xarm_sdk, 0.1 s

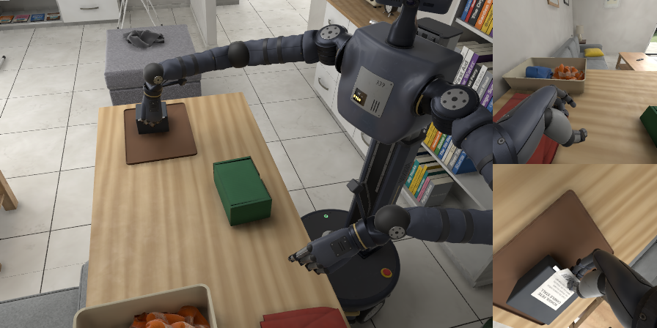R 598 -579 92, 1 -73 -69, 24 67 -70, 1, tips 16 39 125, 24 56 126, 6 53 126, -10 40 66, -22 39 60. L 560 239 174, 12 -56 -82, -99 -8 -9, 32, tips 16 -14 124, 15 -80 125, 6 -44 74, -9 -40 66, -22 -39 59. Base. Camera 985 595 927, -43 -61 -67, -83 56 3
right.set_servo_cartesian([598.3, -579.4, 91.8, -134.3, 10.4, 170.4])
right.set_gripper_position(5)
right.move_thumb(15.5, 39.0, 124.9)
right.move_index(23.9, 56.1, 125.8)
right.move_middle(6.2, 53.1, 126.0)
right.move_ring(-9.9, 40.3, 66.3)
right.move_little(-21.5, 39.2, 59.7)
left.set_servo_cartesian([560.1, 239.2, 173.6, -173.6, -34.8, -88.9])
left.set_gripper_position(286)
left.move_thumb(15.5, -14.4, 124.3)
left.move_index(15.0, -79.5, 125.3)
left.move_middle(6.0, -43.9, 73.8)
left.move_ring(-9.5, -40.5, 65.9)
left.move_little(-21.6, -39.1, 59.2)
base.move(0.0, 0.0, 0.0)

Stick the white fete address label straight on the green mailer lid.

right.set_servo_cartesian([598.4, -579.4, 95.6, -134.3, 10.4, 170.4])
right.set_gripper_position(0)
right.move_thumb(15.5, 43.0, 122.9)
right.move_index(22.9, 54.1, 124.8)
right.move_middle(6.2, 51.1, 124.0)
right.move_ring(-9.9, 40.3, 65.3)
right.move_little(-21.1, 39.5, 59.8)
left.set_servo_cartesian([559.9, 239.3, 173.7, -173.6, -34.8, -88.9])
left.set_gripper_position(288)
left.move_thumb(15.6, -14.1, 124.1)
left.move_index(15.1, -78.8, 125.3)
left.move_middle(6.0, -43.5, 73.4)
left.move_ring(-9.5, -40.3, 65.5)
left.move_little(-21.5, -39.6, 58.9)
base.move(0.1, 0.0, 0.0)
